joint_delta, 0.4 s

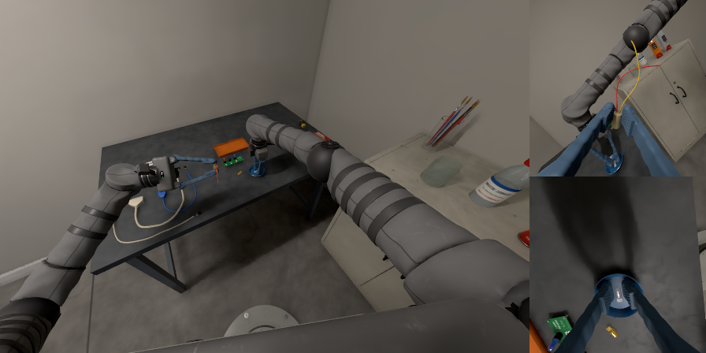R joints 78 -2 -92 28 110 -88 131, 712 -57 18, 8 2 -100, -96 -27 -8, 15. L joints 24 40 -22 103 -73 70 -133, 511 99 247, 11 -99 0, -70 -7 -71, 12. Camera 99 -10 626, 68 -9 -73, -12 -99 0

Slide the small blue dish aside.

R497502502502506490504501 L500500500500500500500488
